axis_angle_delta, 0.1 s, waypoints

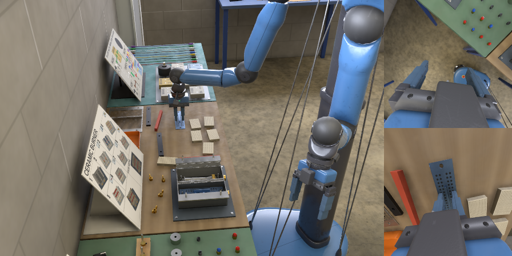R 397 -482 837, 0 0 -100, -95 30 0, 21. L 349 416 1051, 23 18 -96, 18 -97 -14, 94. Base. Camera 932 1017 1841, -31 -77 -56, -92 39 -2

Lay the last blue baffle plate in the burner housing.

right position: 0.0 0.0 0.0; rotation: -0.11 0.62 0.78 0.4; gripper: 0.0
left position: -0.1 -0.1 0.0
base: 0.0 0.0 0.0
